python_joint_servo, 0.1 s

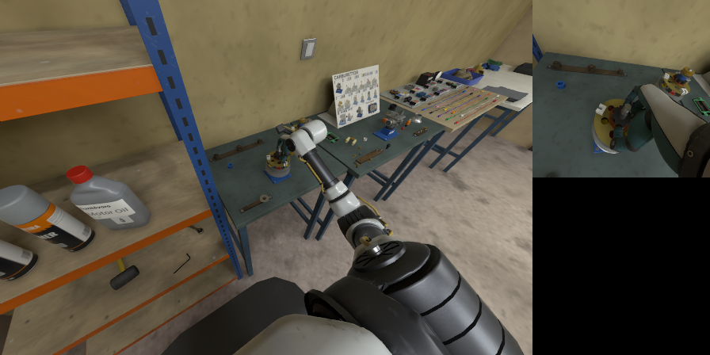R joints 21 39 100 38 -76 38, 545 -405 109, 14 33 -93, 91 -41 -1, 26, tips 16 19 107, 17 74 108, 6 45 63, -10 42 56, -22 42 51. Torso joints 360. Base. Head -31 46. Camera 74 -47 611, 57 -36 -73, -52 -85 1
arm.servo_j([0.363, 0.678, 1.752, 0.655, -1.326, 0.669])
arm.gripper.move(0.026)
arm.move_thumb(0.016, 0.019, 0.107)
arm.move_index(0.017, 0.074, 0.108)
arm.move_middle(0.006, 0.045, 0.063)
arm.move_ring(-0.010, 0.042, 0.056)
arm.move_little(-0.022, 0.042, 0.051)
torso.move(0.360)
base.move(0.000, 0.000, 0.000)
head.move(-0.549, 0.798)

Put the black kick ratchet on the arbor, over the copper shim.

arm.servo_j([0.375, 0.708, 1.769, 0.678, -1.353, 0.681])
arm.gripper.move(0.029)
arm.move_thumb(0.015, 0.017, 0.107)
arm.move_index(0.017, 0.076, 0.108)
arm.move_middle(0.006, 0.044, 0.064)
arm.move_ring(-0.010, 0.042, 0.057)
arm.move_little(-0.021, 0.042, 0.051)
